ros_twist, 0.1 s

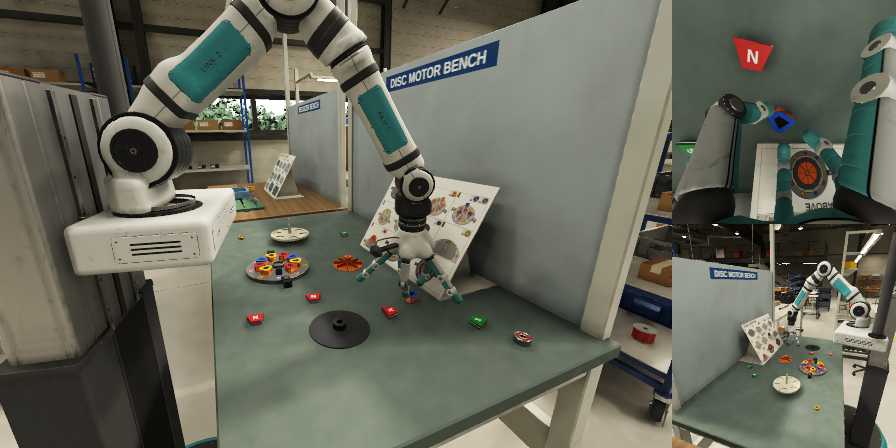R 573 15 41, 6 9 -99, 60 79 10, 50, tips 0 -33 146, 112 -37 130, 19 27 146, -19 26 146, -111 -36 131. Base. Camera 280 -595 389, 18 94 -28, 98 -19 -1

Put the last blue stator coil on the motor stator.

twist: {linear: {x: 0.002, y: -0.006, z: -0.002}, angular: {x: 0.00, y: 0.00, z: 0.00}}
gripper: {position: 0.050}
thumb: {thumb_x: 0.000, thumb_y: 0.000, thumb_z: 0.000}
index: {index_x: 0.000, index_y: 0.000, index_z: 0.000}
middle: {middle_x: 0.000, middle_y: 0.000, middle_z: 0.000}
ring: {ring_x: 0.000, ring_y: 0.000, ring_z: 0.000}
little: {little_x: 0.000, little_y: 0.000, little_z: 0.000}
cmd_vel: {linear: {x: 0.000, y: 0.000}, angular: {z: 0.00}}
